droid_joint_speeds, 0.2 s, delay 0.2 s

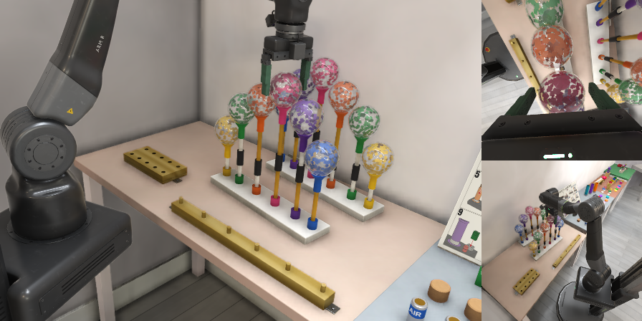R joints 32 35 63 0 81 94, 500 -348 351, 0 0 -100, 82 -58 0, 100. Torso joints 458. Base. Camera -518 -669 661, 83 35 -43, 41 -91 4

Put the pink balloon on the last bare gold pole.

[-0.01, -0.29, 0.02, 0.00, 0.28, 0.01, 0.09, 0.000, 0.000, 0.000, 0.00]
